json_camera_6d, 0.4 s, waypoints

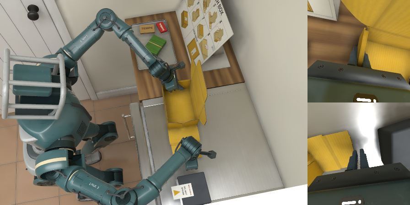R 148 247 1245, 6 43 90, 11 90 -43, 8. L 131 -77 1419, 55 32 77, 12 88 -45, 9. Base. Camera 1262, -3 -45 -89
{"right": {"position": [0.148, 0.247, 1.245], "rotation": [0.992, -0.125, -0.010, 0.109, 0.896, -0.430], "gripper": 0.008}, "left": {"position": [0.131, -0.077, 1.419], "rotation": [0.828, -0.339, -0.446, 0.120, 0.885, -0.450], "gripper": 0.009}, "base": [0.000, 0.000, 0.000]}

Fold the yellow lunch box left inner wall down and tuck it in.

{"right": {"position": [0.149, 0.251, 1.257], "rotation": [0.992, -0.125, -0.009, 0.109, 0.896, -0.430], "gripper": 0.000}, "left": {"position": [0.132, -0.073, 1.437], "rotation": [0.826, -0.336, -0.452, 0.120, 0.889, -0.442], "gripper": 0.008}, "base": [0.000, 0.000, 0.000]}
